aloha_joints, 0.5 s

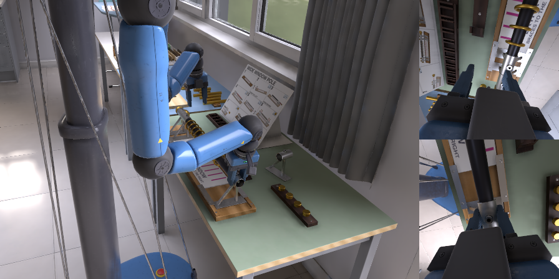R joints -30 -6 103 14 -94 -75, 344 -4 112, -7 24 -97, 96 27 0, 33. L joints 61 -4 116 5 -110 -134, 254 496 188, 9 0 -100, -96 -27 -8, 60. Torso joints 763. Base. Camera 112 -982 781, 12 88 -46, 99 -12 4
[1.066, -0.069, 2.032, 0.079, -1.917, -2.334, 0.64, -0.516, -0.100, 1.805, 0.244, -1.641, -1.300, 0.35, 0.763, 0.000, 0.000, 0.000]

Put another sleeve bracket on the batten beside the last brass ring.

[1.291, 0.055, 1.829, 0.009, -1.880, -2.585, 0.64, -0.516, -0.099, 1.804, 0.244, -1.642, -1.300, 0.25, 0.763, 0.000, 0.000, 0.000]
